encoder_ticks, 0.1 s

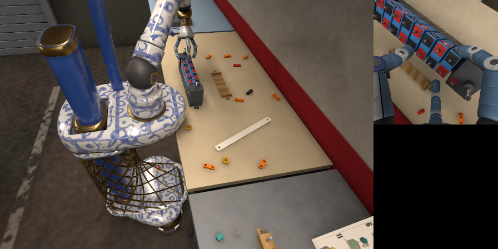R joints -51 46 19 82 -24 84 -12, 302 362 980, 0 -49 -87, 0 87 -49, 78, tips 0 -47 147, 41 24 147, -41 24 146. Torso joints 586. Base. Camera 80 -659 1607, 15 64 -75, 98 -19 3
1466,2568,2268,2984,1772,2999,1908,78,0,-47,147,41,24,147,-41,24,146,586,0,0,2048

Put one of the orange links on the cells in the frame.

1484,2532,2266,2988,1772,3017,1890,79,0,-48,147,40,24,147,-40,24,146,586,0,0,2048
